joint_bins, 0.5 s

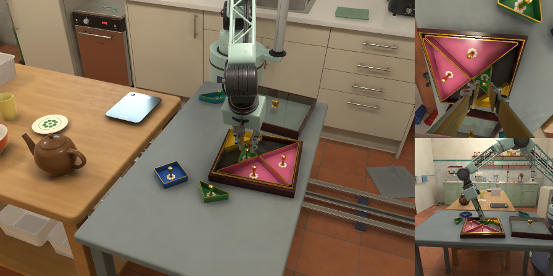R joints -18 51 75 7 76 14, 793 293 79, -39 -1 -92, 2 -100 0, 27. Torso joints 52. Camera 1854 556 892, -75 -29 -59, -37 93 1

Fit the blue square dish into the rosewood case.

141 121 126 118 117 121 58 128
